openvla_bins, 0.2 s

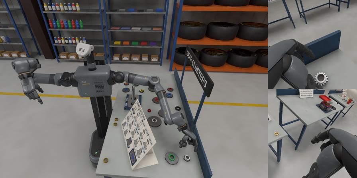R -594 50 934, 20 72 67, 32 60 -74, 71, tips 17 -13 122, 29 105 124, 6 44 75, -13 40 67. L 375 403 1013, -13 97 21, -98 -16 11, 54, tips 17 3 124, 28 -91 126, 6 -44 75, -13 -40 67. Base. Camera 1881, 0 -81 -58

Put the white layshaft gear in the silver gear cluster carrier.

128 128 128 128 128 128 188 128 128 128 128 128 128 128 128 128 128 128 128 128 146 144 128 128 128 115 128 122 129 128 131 128 128 128 128 128 128 128 128 128 128
